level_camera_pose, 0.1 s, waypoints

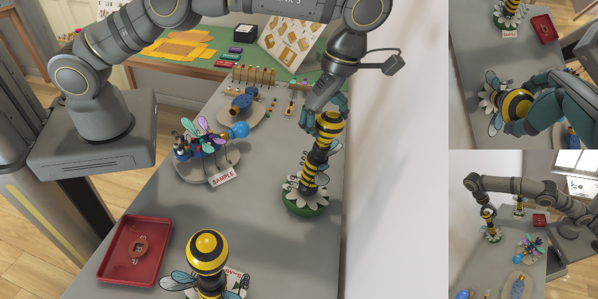R 210 329 411, 47 88 9, -86 48 -16, 50, tips 11 7 104, 21 69 105, 5 69 105. Base. Camera 594, -1 70 72, 100 2 0
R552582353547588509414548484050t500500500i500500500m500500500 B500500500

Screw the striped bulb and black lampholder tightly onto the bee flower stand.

R552584353547588500412547501036t509524497i498493499m499492498 B501500500
